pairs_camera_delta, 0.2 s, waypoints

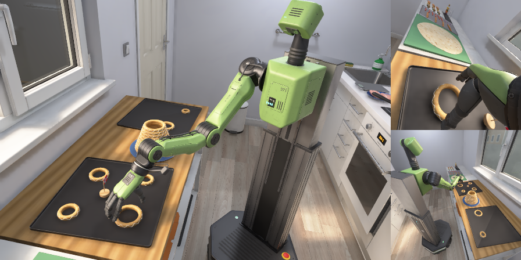R -233 274 924, -10 87 49, -69 29 -66, 96, tips 15 -14 122, 21 104 125, 4 109 124, -13 110 120. Base. Camera 758, 7 -87 -49

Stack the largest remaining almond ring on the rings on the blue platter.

position x=-1 y=+4 z=+3 rotation rx=+0.0 ry=+0.0 rz=+0.1 thumb thumb_x=+0 thumb_y=+0 thumb_z=+0 index index_x=+0 index_y=+4 index_z=-2 middle middle_x=+0 middle_y=+0 middle_z=-1 ring ring_x=+0 ring_y=+0 ring_z=+0 | base forward=+0 left=+0 turn_left=+0.0
